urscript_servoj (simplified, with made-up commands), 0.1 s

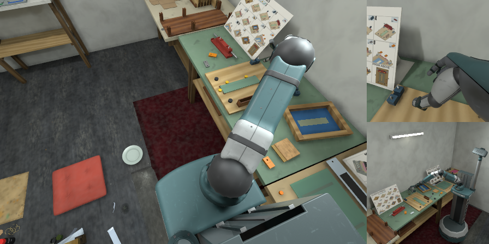R joints 52 58 73 -2 54, 566 -594 112, 63 -3 -77, -4 -100 0, 43, tips 15 7 124, 15 86 125, 6 44 74. Torso joints 695. Base. Camera 2 149 766, 47 -18 -87, -35 -94 0
servoj([0.9114, 1.0055, 1.2696, -0.0387, 0.9398])
rq_move(140)
set_thumb([0.015, 0.007, 0.124])
set_index([0.015, 0.086, 0.125])
set_middle([0.006, 0.044, 0.074])
set_torso([0.695])
set_base([0.000, 0.000, 0.0000])

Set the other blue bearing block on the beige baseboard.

servoj([0.9156, 0.9997, 1.2722, -0.0358, 0.9064])
rq_move(139)
set_thumb([0.015, 0.006, 0.124])
set_index([0.015, 0.088, 0.125])
set_middle([0.006, 0.043, 0.074])
set_base([0.000, 0.000, -0.0005])
